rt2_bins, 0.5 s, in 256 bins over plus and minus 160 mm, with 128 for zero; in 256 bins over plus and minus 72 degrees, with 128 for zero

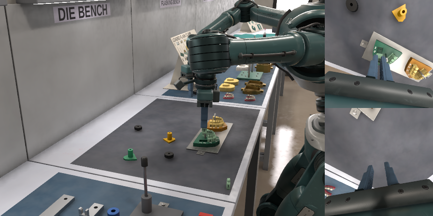R 465 -142 947, 0 0 -100, 66 75 0, 28. L 347 164 943, 0 0 -100, 24 -97 0, 7. Base. Camera 100 1180 1355, 34 -88 -33, -93 -36 -1

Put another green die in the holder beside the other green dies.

0 128 128 128 128 128 128 190 128 128 117 127 128 129 254 128 128 128
